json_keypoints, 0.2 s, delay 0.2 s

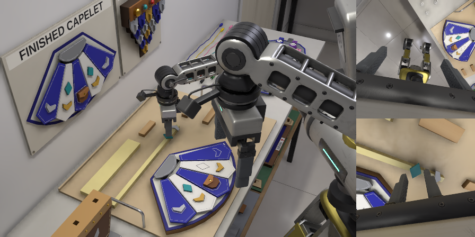R 400 -481 881, 0 0 -100, -9 -100 0, 33. L 393 95 1299, 0 0 -100, 0 -100 0, 110. Base. Camera 587 583 1800, -16 -76 -63, -98 21 0
{"right": {"points": [400.2, -480.6, 1001.0, 402.0, -454.3, 881.0, 397.3, -507.1, 881.0]}, "left": {"points": [392.6, 94.9, 1419.3, 392.7, 29.9, 1299.3, 392.6, 159.9, 1299.3]}, "base": [0.0, 0.0, 0.000]}

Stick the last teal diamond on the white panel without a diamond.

{"right": {"points": [400.0, -480.0, 995.4, 402.3, -454.1, 875.3, 397.4, -506.8, 875.5]}, "left": {"points": [392.5, 94.9, 1419.3, 392.6, 29.9, 1299.3, 392.5, 159.9, 1299.2]}}
